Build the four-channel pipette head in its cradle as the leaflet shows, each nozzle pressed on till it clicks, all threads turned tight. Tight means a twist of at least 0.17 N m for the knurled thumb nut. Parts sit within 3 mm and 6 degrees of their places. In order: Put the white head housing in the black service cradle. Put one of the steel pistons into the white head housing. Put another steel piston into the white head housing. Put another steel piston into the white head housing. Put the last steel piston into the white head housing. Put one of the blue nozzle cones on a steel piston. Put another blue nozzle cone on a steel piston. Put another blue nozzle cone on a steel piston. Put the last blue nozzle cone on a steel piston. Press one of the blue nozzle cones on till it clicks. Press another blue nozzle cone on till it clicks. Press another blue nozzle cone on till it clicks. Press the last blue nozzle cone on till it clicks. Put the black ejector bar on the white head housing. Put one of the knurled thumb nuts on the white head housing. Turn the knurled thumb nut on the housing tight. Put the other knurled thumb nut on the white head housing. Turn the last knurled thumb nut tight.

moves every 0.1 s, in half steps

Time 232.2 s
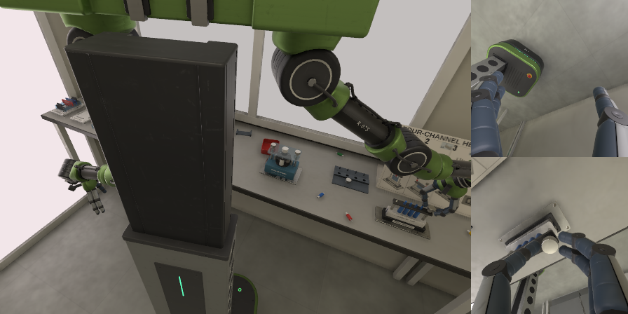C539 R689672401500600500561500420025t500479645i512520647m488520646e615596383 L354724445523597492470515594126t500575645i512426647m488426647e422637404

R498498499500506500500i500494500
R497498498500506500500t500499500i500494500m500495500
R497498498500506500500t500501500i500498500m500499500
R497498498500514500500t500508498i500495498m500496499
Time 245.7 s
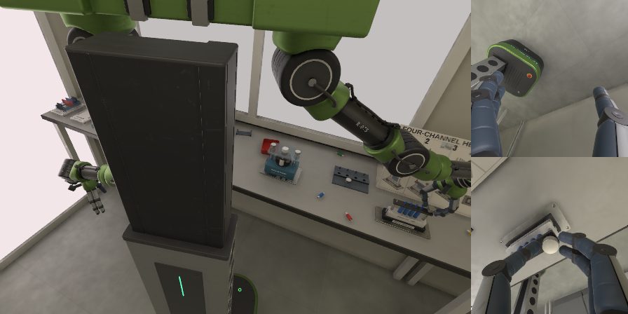C539 R689672401500600500560500420026t500478645i512522646m488521647e615596383 L354723445523597492470515594126t500575645i512426647m488426647e422637404

hold
hold
R498500496500502500500t500504500i500496500m500495500
R500500497500504500500t500505500
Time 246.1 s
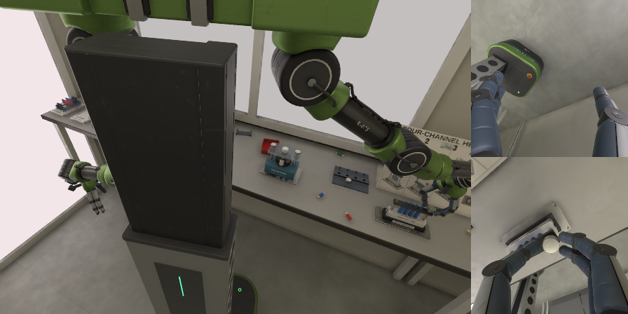C539 R689672401500600500561500420025t500478645i512521646m488520647e615596383 L354724445523597492470515594126t500575645i512426647m488426647e422637404

R500500497500506500500i500496500m500495500
R498498499500506500500t500505500i500495500m500495500
R497498498500506500500t500499500m500499500
R497498498500514500500t500499500i500498500
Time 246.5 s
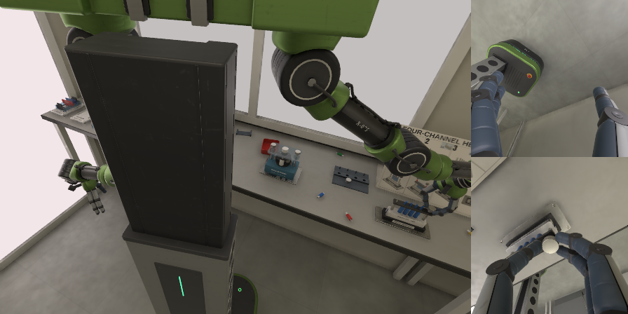C539 R689672401500600500558500418018t500481646i512517647m488517647e615596383 L354724445523597492470515594126t500575645i512426647m488426647e422637404

R498500499498550499500t500507498i500496499m500494498
R500500500498590499500t500514495i500493497m500490496
R498500499500620500500i500493497
R498498499501632498500t500514494i500493497m500490496
